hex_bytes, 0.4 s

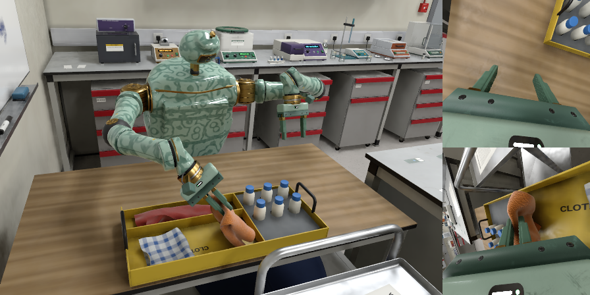R 37 537 716, 69 71 -11, -71 64 -30, 11. L 300 497 1134, 12 94 -32, -93 -1 -37, 75. Base. Camera 1462, 2 44 90, 100 -5 0

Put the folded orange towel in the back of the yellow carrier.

7F09597EB79E8037D7EE2800800800800800800514800800800
